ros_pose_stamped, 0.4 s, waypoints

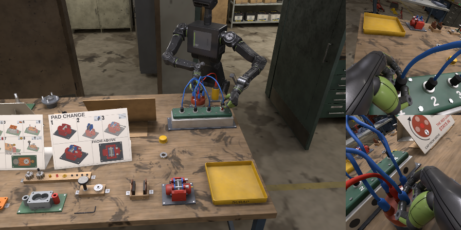R 527 212 125, 42 73 -54, 87 -49 1, 4, tips 17 32 107, 19 58 108, 6 45 63, -11 43 56, -22 41 51. L 631 436 137, 48 -60 -63, -79 -62 -1, 7, tips 18 -31 106, 18 -62 108, 6 -45 62, -10 -43 56, -22 -42 51. Base. Camera 2115 1031 1106, -70 -46 -55, -54 84 0
right_pose: {position: {x: 0.5271, y: 0.2116, z: 0.1248}, orientation: {x: -0.758, y: -0.444, z: -0.416, w: 0.236}}
right_gripper: {position: 0.0043}
right_thumb: {thumb_x: 0.0167, thumb_y: 0.0321, thumb_z: 0.1067}
right_index: {index_x: 0.0187, index_y: 0.0580, index_z: 0.1083}
right_middle: {middle_x: 0.0064, middle_y: 0.0448, middle_z: 0.0626}
right_ring: {ring_x: -0.0105, ring_y: 0.0428, ring_z: 0.0561}
right_little: {little_x: -0.0220, little_y: 0.0414, little_z: 0.0510}
left_pose: {position: {x: 0.6306, y: 0.4357, z: 0.1366}, orientation: {x: 0.812, y: -0.397, z: 0.387, w: 0.181}}
left_gripper: {position: 0.0069}
left_thumb: {thumb_x: 0.0176, thumb_y: -0.0314, thumb_z: 0.1060}
left_index: {index_x: 0.0179, index_y: -0.0617, index_z: 0.1076}
left_middle: {middle_x: 0.0065, middle_y: -0.0449, middle_z: 0.0625}
left_ring: {ring_x: -0.0105, ring_y: -0.0429, ring_z: 0.0557}
left_little: {little_x: -0.0220, little_y: -0.0418, little_z: 0.0505}
base: {forward: 0.0000, left: 0.0000, turn_left: 0.000}

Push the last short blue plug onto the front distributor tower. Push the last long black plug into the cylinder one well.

right_pose: {position: {x: 0.5265, y: 0.2109, z: 0.1211}, orientation: {x: -0.761, y: -0.445, z: -0.409, w: 0.234}}
right_gripper: {position: 0.0000}
right_thumb: {thumb_x: 0.0177, thumb_y: 0.0442, thumb_z: 0.0998}
right_index: {index_x: 0.0222, index_y: 0.0415, index_z: 0.0978}
right_middle: {middle_x: 0.0064, middle_y: 0.0448, middle_z: 0.0625}
right_ring: {ring_x: -0.0108, ring_y: 0.0431, ring_z: 0.0560}
right_little: {little_x: -0.0214, little_y: 0.0409, little_z: 0.0519}
left_pose: {position: {x: 0.6311, y: 0.4355, z: 0.1340}, orientation: {x: 0.814, y: -0.399, z: 0.382, w: 0.178}}
left_gripper: {position: 0.0000}
left_thumb: {thumb_x: 0.0176, thumb_y: -0.0354, thumb_z: 0.1037}
left_index: {index_x: 0.0195, index_y: -0.0532, index_z: 0.1041}
left_middle: {middle_x: 0.0065, middle_y: -0.0450, middle_z: 0.0624}
left_ring: {ring_x: -0.0107, ring_y: -0.0431, ring_z: 0.0556}
left_little: {little_x: -0.0213, little_y: -0.0410, little_z: 0.0512}
base: {forward: 0.0000, left: -0.0001, turn_left: 0.000}
